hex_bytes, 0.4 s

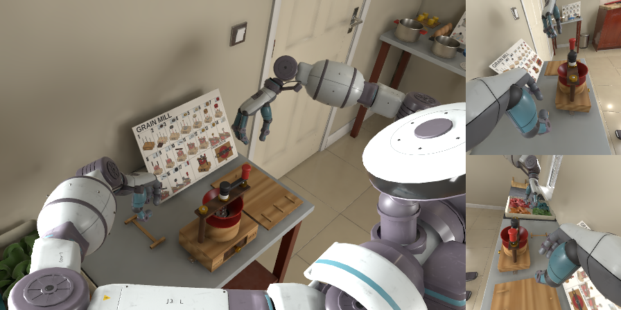R 169 932 1188, 9 95 -29, -95 0 -31, 42, tips 21 26 153, 34 89 154, 9 89 154. L -130 989 878, 29 95 -9, -27 0 -96, 14, tips 24 -34 133, 26 -83 135, 9 -54 93. Base. Camera 1992, 7 65 76, 99 -11 0

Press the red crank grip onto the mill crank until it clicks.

7FE7FC7F97F180F7E5A4A800800800800800800800800800800800800800800800E10800800800800800800800800800800800800
